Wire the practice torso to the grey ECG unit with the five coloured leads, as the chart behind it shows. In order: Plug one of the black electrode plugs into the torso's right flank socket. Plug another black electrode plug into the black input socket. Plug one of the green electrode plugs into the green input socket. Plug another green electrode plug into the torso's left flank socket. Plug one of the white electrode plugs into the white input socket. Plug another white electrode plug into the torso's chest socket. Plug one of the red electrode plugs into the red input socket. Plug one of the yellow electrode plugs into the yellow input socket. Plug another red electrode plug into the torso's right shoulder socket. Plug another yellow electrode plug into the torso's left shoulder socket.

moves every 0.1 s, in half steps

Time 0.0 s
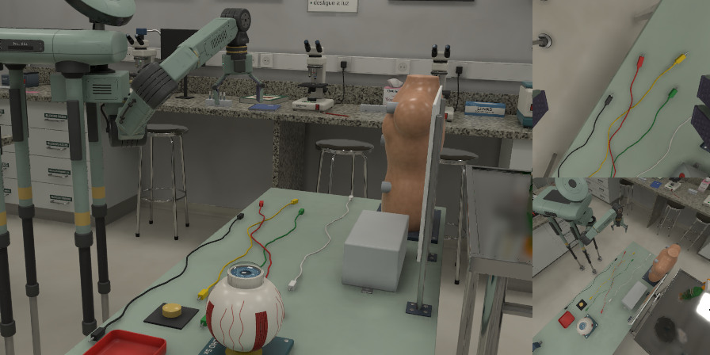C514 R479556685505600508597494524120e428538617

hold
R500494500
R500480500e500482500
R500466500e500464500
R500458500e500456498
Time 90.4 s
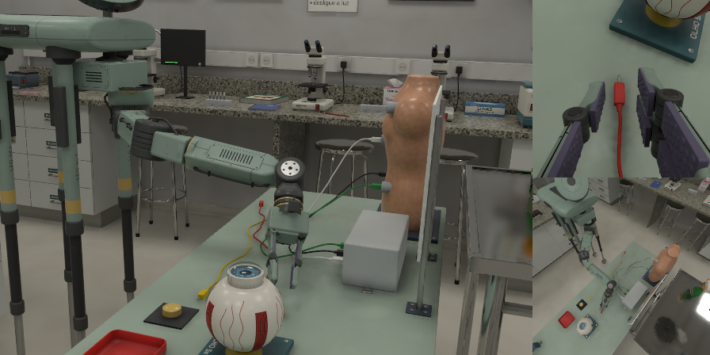C514 R511620509494564424401485495029e431568588

R502500500
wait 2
R500508498
R500518494
R497530487500498500500
R496538484
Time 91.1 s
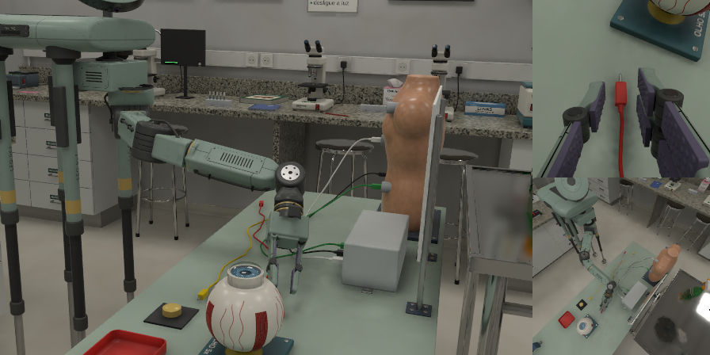C514 R511623508495564424401485494029e432570588

R496538484500498498500
R497532489
R498520491500498500500
R499512496
hold
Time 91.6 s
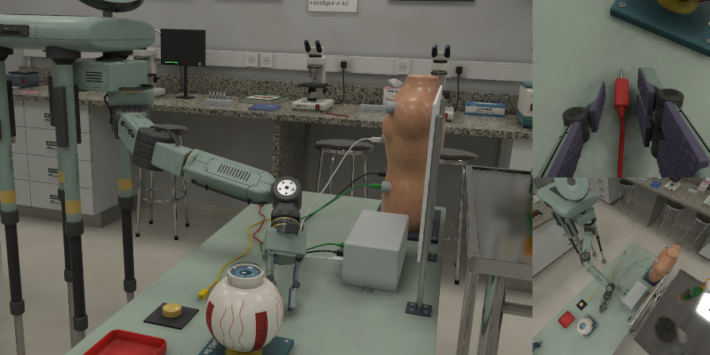C514 R510630505496565424401485493029e432574588

hold
R500500500500500500471
hold
hold
hold
hold
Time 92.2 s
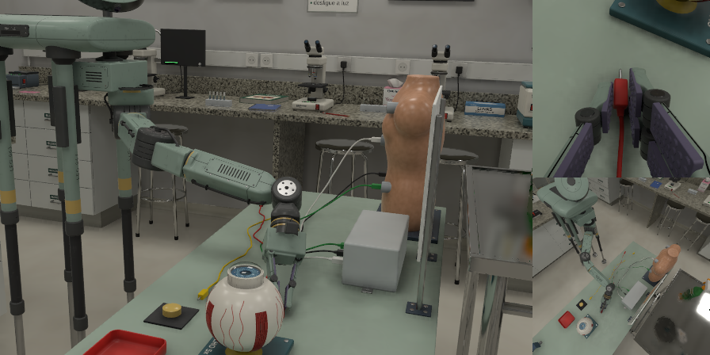C514 R510630505495564424401485493013e432573588

hold
hold
hold
hold
hold
R500488500
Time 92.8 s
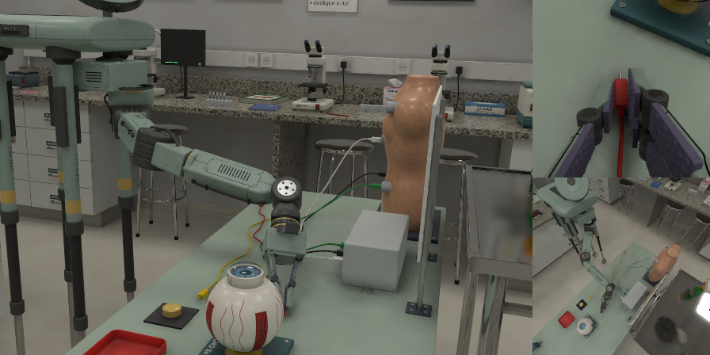C514 R510630505496564424401485493012e432573588

R501474504
R503452513500498498500
R505440528500494498500
R510436550500484498500
R514440574500474498500
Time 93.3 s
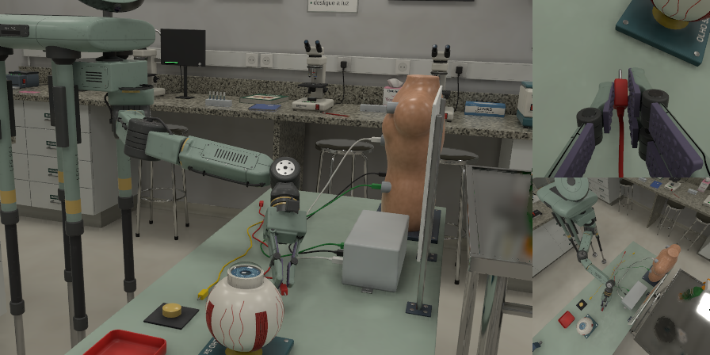C514 R512618511501564424402487487012e426566586

R517450589501466496500
R519462596501464496500
R520476598501462496500
R522484601503462497500
R521490602503462495500
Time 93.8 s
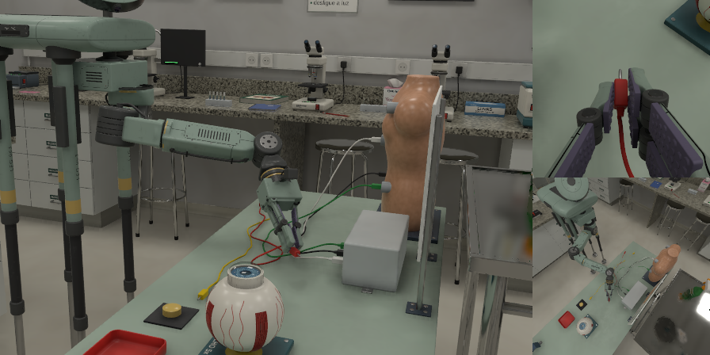C514 R517609536528564428410490457012e410559584

R522494601503462495500e459486498
R523498603503460497500e469494498
R523500603505462497500e471496499
R526504601505462497500
R528506602505460497500
